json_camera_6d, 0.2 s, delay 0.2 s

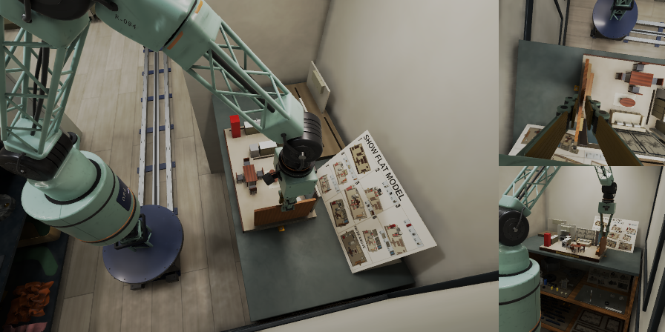R 121 123 821, 1 55 84, -20 -82 54, 17. Base. Camera 949, -1 -54 -84
{"arm": {"position": [0.121, 0.123, 0.821], "rotation": [-0.980, 0.172, -0.096, -0.197, -0.819, 0.539], "gripper": 0.017}, "base": [0.000, 0.000, 0.000]}

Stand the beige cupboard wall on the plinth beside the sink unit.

{"arm": {"position": [0.134, 0.051, 0.781], "rotation": [-0.970, 0.220, -0.109, -0.243, -0.810, 0.533], "gripper": 0.040}, "base": [0.000, 0.000, 0.000]}
